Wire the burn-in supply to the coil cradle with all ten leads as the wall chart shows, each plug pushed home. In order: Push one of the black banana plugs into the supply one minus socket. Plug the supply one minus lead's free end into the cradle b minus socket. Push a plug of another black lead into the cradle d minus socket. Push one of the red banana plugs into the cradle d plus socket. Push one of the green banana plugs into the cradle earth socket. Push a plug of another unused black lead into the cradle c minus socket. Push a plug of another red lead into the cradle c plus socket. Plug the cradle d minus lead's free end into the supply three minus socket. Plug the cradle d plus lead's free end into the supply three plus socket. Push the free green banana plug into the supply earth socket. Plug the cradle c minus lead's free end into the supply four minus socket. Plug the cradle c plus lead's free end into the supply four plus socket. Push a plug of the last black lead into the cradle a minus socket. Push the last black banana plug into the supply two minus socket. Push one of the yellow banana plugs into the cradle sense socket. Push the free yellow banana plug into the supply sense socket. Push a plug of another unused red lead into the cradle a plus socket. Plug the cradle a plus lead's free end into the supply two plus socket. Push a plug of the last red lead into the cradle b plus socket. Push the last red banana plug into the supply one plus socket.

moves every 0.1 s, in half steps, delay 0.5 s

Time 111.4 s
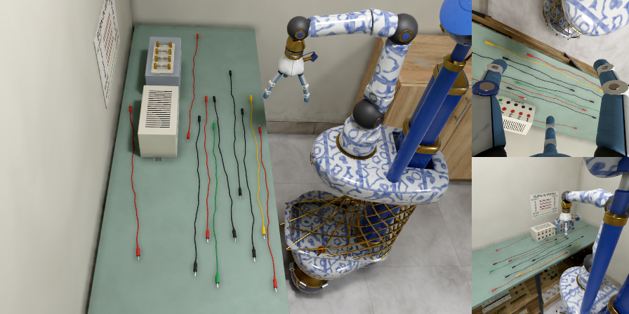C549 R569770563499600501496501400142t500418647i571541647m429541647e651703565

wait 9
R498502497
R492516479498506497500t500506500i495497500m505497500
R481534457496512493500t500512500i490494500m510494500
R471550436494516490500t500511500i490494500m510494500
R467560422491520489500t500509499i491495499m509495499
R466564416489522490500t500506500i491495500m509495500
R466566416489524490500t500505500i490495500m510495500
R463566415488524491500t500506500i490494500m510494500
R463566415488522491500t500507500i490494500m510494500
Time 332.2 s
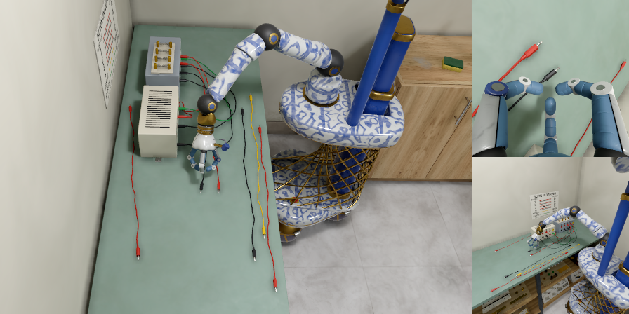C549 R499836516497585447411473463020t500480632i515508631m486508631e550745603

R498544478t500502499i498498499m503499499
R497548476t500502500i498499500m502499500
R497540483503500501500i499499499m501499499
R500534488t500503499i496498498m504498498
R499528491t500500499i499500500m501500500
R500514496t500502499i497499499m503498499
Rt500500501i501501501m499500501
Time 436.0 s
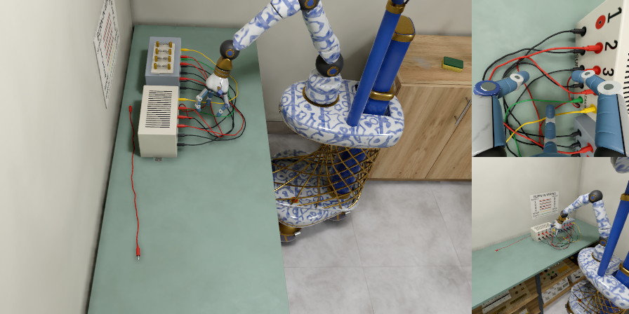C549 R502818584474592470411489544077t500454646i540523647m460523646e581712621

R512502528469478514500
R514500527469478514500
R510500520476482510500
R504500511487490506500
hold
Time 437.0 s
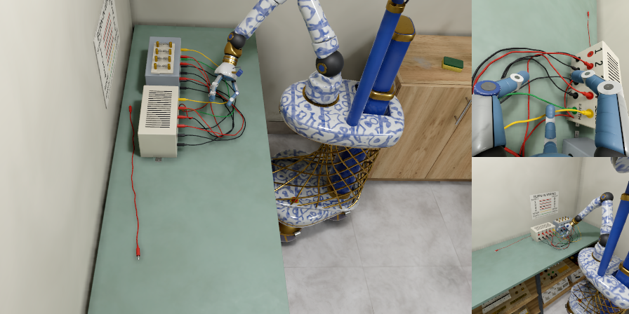C549 R510820597476563426403477512077t500454646i540523647m460523646e579720658

B499513500
B499518500
B498522500
B498527500
B498531500
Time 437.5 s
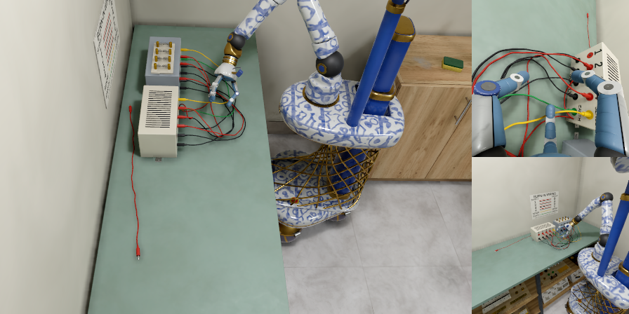C549 R510820596476563426403477512077t500454646i540523647m460523646e579721658

B497535500
B497538500
B497542500
B497545499
B496548499
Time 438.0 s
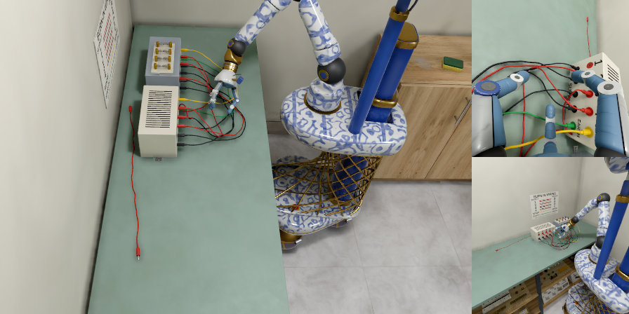C549 R510820585476563426403477512077t500454646i540523647m460523646e579721647

B496551500
B496553500
B496554500
B495556500
B495558500
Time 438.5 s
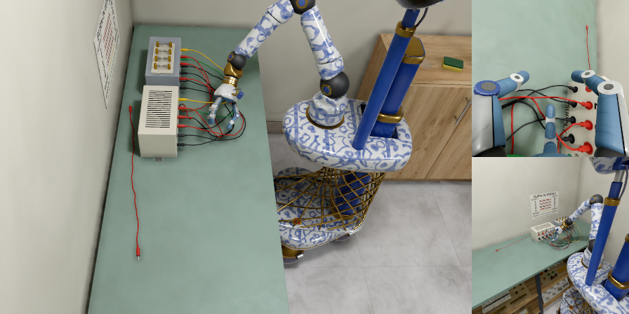C549 R511820563476563426403477512077t500454646i540523647m460523646e580721626

B496558500
B496558500
B495558499
B495558499
B496556500
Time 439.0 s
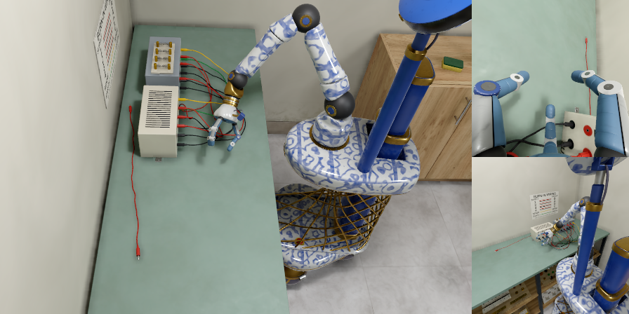C549 R512820534476563426403478512077t500454646i540523647m460523646e581721598

B496555500
B496554500
B496552500
B496549500
B496547500
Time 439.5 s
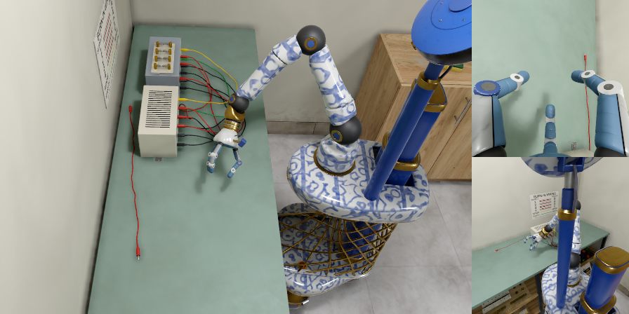C549 R513820503476563426403477512077t500454646i540523647m460523646e582721567

B497544500
B497541500
B497537500
B497533499
B498529500
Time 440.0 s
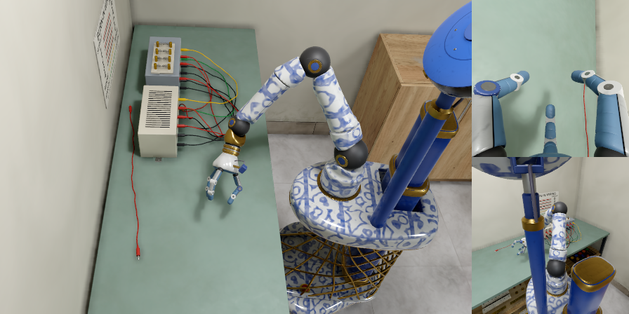C549 R514820475476563426403478512077t500454646i540523647m460523646e583721539

B498525500
B498521500
B499517500
B500512500
B500507500
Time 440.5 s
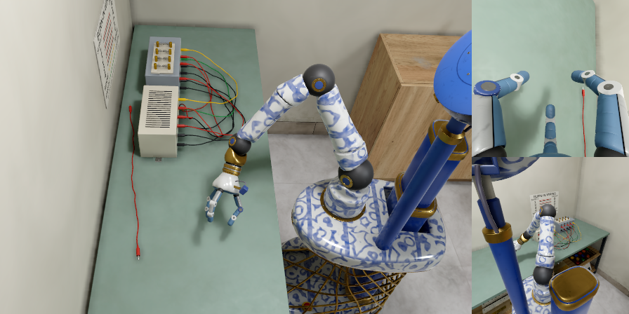C549 R515820455476563426403477512077t500454646i540523647m460523646e584721518

hold
hold
hold
R473498498
R442498493
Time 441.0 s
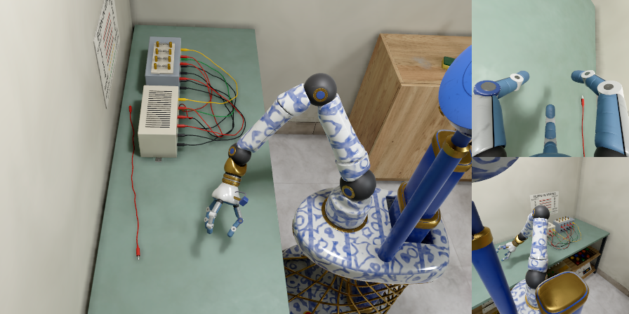C549 R515820446476563426403478512077t500454646i540523647m460523646e584721507

R413498492
R396498490
R391498489
R388502488
R388510488
